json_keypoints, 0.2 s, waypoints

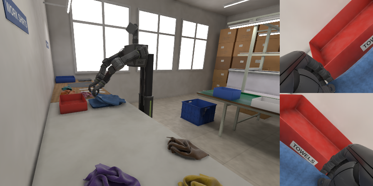R 509 -200 134, 7 0 -100, 100 1 7, 2, tips 14 35 103, 18 51 106, 4 50 105, -11 45 102, -24 45 92. L 507 0 134, 7 1 -100, -100 0 -7, 0, tips 14 -36 102, 18 -48 105, 3 -48 104, -11 -44 102, -23 -44 92. Base. Camera 782 1412 514, -48 -84 -24, -87 49 3
{"right": {"points": [500.7, -200.1, 253.8, 498.2, -200.1, 133.3, 520.4, -199.9, 134.9], "thumb": [13.6, 35.2, 103.0], "index": [17.6, 50.6, 106.0], "middle": [3.7, 49.6, 105.1], "ring": [-10.7, 44.6, 102.2], "little": [-23.6, 45.4, 91.9]}, "left": {"points": [497.8, -1.3, 254.1, 496.7, -0.5, 133.7, 516.6, -0.4, 135.2], "thumb": [14.3, -36.2, 102.0], "index": [18.2, -47.9, 105.4], "middle": [2.9, -48.1, 104.2], "ring": [-10.7, -44.1, 102.4], "little": [-23.2, -44.4, 91.7]}, "base": [0.0, 0.0, 0.000]}

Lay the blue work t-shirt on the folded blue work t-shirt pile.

{"right": {"points": [531.0, -200.4, 215.9, 531.8, -200.2, 95.5, 551.7, -200.1, 97.3], "thumb": [14.9, 51.1, 95.9], "index": [16.8, 36.9, 100.9], "middle": [3.3, 44.4, 103.1], "ring": [-10.4, 44.3, 102.5]}, "left": {"points": [528.4, 0.0, 216.5, 529.1, -0.1, 96.0, 549.7, 0.0, 97.9], "thumb": [15.2, -48.5, 96.6], "index": [17.0, -35.6, 100.4], "middle": [3.5, -46.4, 103.2], "ring": [-10.1, -43.4, 102.6], "little": [-23.1, -45.2, 91.7]}}
